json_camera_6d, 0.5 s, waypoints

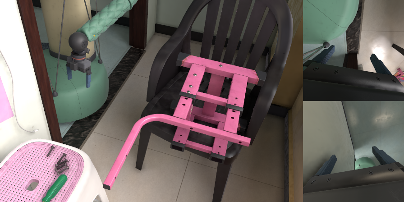R -709 -142 678, -5 74 67, -95 -25 21, 110. L -362 -100 1513, -12 83 54, 86 36 -37, 110. Camera 1277, 5 -75 -66
{"right": {"position": [-0.709, -0.142, 0.678], "rotation": [-0.319, 0.619, -0.717, -0.946, -0.248, 0.207], "gripper": 0.110}, "left": {"position": [-0.362, -0.100, 1.513], "rotation": [0.500, -0.418, 0.759, 0.858, 0.359, -0.367], "gripper": 0.110}}

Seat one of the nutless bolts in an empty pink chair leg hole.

{"right": {"position": [-0.709, -0.142, 0.678], "rotation": [-0.320, 0.619, -0.718, -0.946, -0.249, 0.207], "gripper": 0.110}, "left": {"position": [-0.357, -0.148, 1.463], "rotation": [0.498, -0.417, 0.760, 0.858, 0.365, -0.362], "gripper": 0.110}}
